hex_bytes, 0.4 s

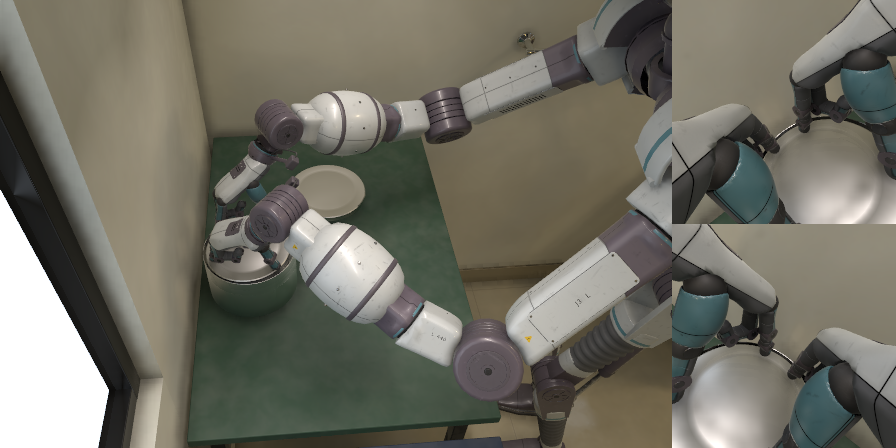R -202 998 939, 8 99 -15, -95 3 -31, 78, tips 21 -10 153, 22 122 155, 9 54 93. L -195 999 844, 6 98 16, 98 -4 -17, 80, tips 21 10 153, 21 -126 154, 9 -54 93. Base. Camera 1141, 0 72 69, 100 0 0

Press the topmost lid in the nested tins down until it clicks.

8058037CC79D7E17EC5678008008008018007FC8008008008057FC7CA8527EE80F55A800800800800800800800800800800800800
